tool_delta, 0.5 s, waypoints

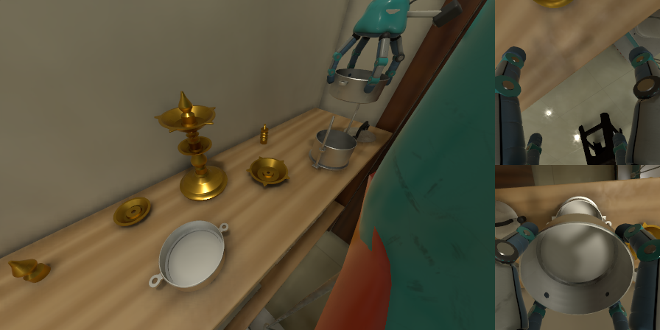R 248 97 407, 0 100 1, -99 0 12, 103, tips 0 -60 124, 58 0 123, 0 57 124, -58 0 124. L -386 156 -251, 1 100 0, 67 0 74, 126, tips 0 73 123, 73 0 123, 0 -73 123, -73 0 123. Base. Head -48 41. Camera 323, 0 66 76, 100 0 0

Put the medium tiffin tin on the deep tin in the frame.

R507499568501500494485t500508502i480500500m500484501r518500501 L500500500500500500500 B500500500
